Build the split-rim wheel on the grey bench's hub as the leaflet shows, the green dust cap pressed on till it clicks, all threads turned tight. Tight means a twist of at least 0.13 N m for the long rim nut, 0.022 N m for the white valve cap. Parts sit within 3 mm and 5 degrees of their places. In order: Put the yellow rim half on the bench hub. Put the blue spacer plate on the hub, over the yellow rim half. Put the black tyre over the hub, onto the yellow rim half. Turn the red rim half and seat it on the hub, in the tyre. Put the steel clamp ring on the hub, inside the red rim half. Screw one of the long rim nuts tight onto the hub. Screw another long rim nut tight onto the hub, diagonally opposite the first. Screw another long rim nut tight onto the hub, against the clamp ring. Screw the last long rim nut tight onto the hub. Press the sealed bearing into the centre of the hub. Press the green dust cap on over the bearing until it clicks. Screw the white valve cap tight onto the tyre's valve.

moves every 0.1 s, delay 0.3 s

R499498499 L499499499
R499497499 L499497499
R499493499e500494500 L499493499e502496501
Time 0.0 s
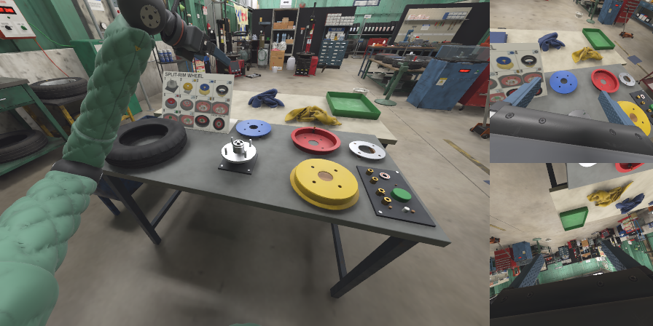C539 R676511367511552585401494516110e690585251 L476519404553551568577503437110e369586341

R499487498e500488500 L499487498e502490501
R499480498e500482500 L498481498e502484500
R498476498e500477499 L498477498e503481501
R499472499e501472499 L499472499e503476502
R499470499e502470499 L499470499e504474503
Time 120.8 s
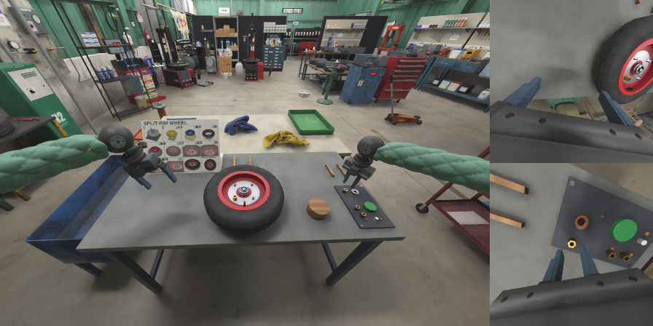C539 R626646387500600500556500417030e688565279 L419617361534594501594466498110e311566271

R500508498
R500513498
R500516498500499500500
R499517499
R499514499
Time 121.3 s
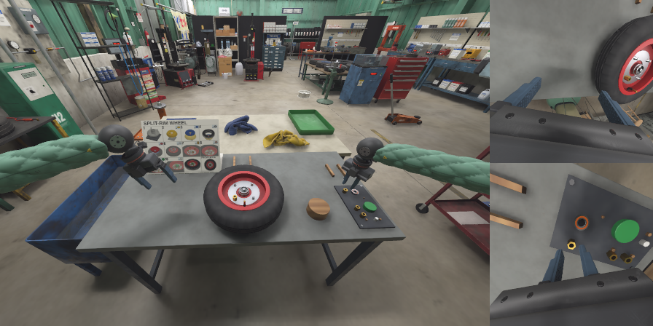C539 R626648387500600500556500417030e687566279 L419617361534594501594466498110e311566271

R499511499
R499507499500500500470
R499504499
hold
hold
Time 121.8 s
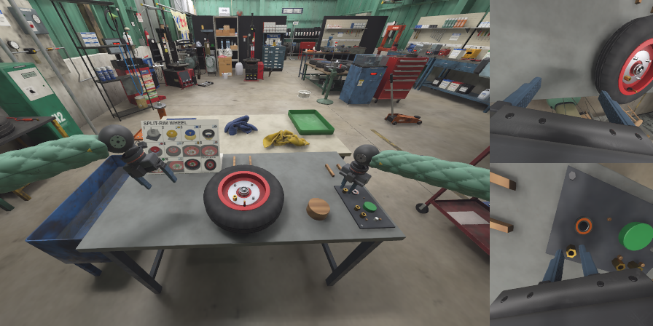C539 R626656386500600500557500418030e687568280 L419617361534594501594466498110e311566271

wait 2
R499493499501500500500
R497485499
R492473499502497499500
R485467499503493498500e499492505
R476463499506488497500
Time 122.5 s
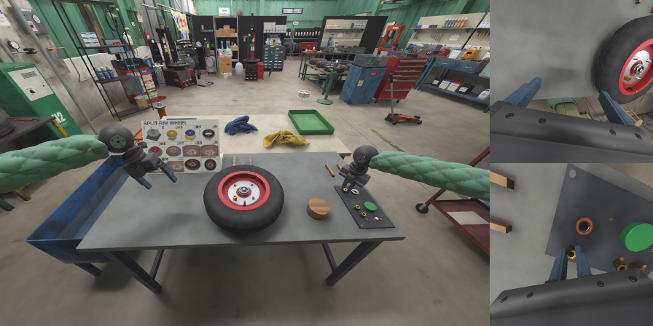C539 R626656387500600500557500418016e687568280 L419617361534594501594466498110e311566271

R468464500508484496500
R460468500509480495500
R454471501509478495500
R450474500509476495500
R450476499509476495500e489500525
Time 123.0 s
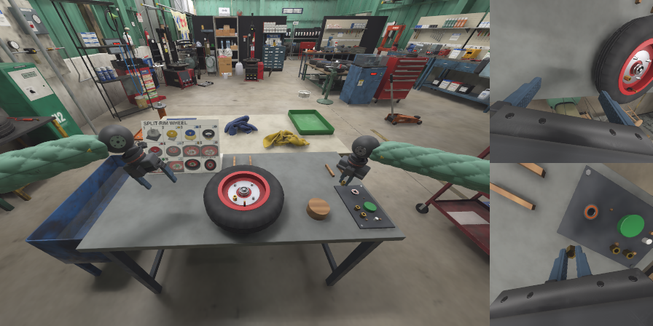C539 R617641387503600508569504428016e687564280 L419617361534594501594466498110e311566271

R449478499508476494500e487500529
R448480499506476494500e485499533
R447483499505475495500e482501535
R447486498504475495500e481500536
R446489498502475495500
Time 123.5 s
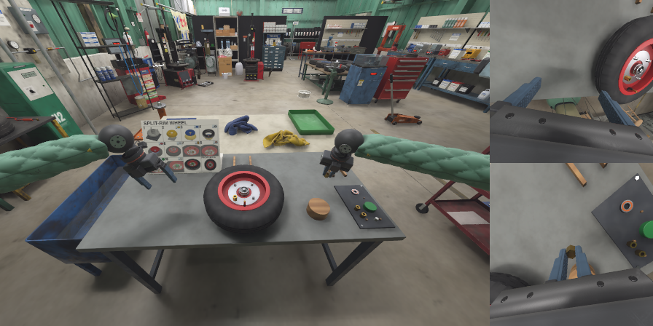C539 R592629387506597525593505462016e683564289 L420617361534594501594466498110e311566271

R445492497501474495500
R445493497500474496500
R445494496499474496500
R445496496496474495500
R445498495494474495500e461498546
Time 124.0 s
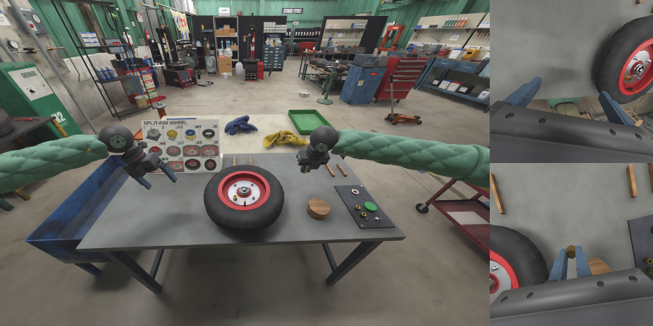C539 R565622387501595532600496507016e674564307 L420617361534594501594466498110e311566271

R446500494491474495500
R447501494489474495500
R449505493489475495500
R453508494489477496500
R460512495490480496500
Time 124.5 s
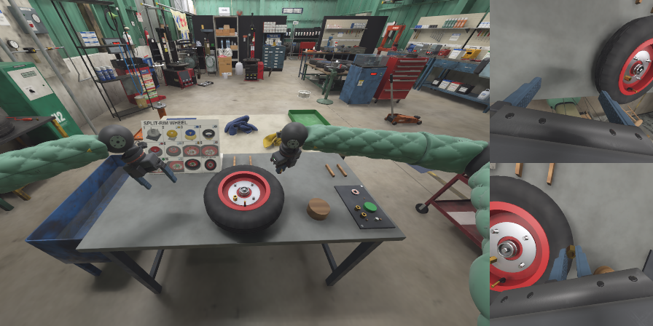C539 R537622385496597524586491551016e657563328 L420617360534594501594466498110e311566270

R467513495492484497500
R476512496494488498500
R484509497496491499500
R492505498498495499500
hold
